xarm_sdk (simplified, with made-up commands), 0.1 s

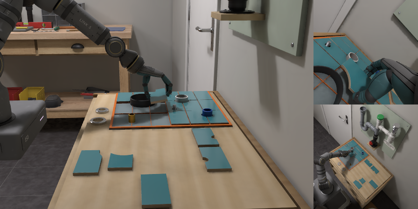R 549 202 70, 17 4 -98, 98 -2 17, 51, tips 12 8 104, 18 71 105, 3 72 105. Base. Camera 482 -928 406, 5 95 -31, 100 -6 0
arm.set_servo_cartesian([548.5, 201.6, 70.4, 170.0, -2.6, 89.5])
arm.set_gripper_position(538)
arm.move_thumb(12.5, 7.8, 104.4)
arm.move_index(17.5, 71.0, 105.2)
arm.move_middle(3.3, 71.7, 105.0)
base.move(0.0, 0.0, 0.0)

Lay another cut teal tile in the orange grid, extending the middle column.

arm.set_servo_cartesian([548.3, 202.5, 56.0, 170.0, -2.6, 89.5])
arm.set_gripper_position(384)
arm.move_thumb(13.9, 25.3, 102.5)
arm.move_index(17.0, 60.2, 104.5)
arm.move_middle(3.4, 66.0, 104.2)
base.move(0.1, -0.1, 0.0)
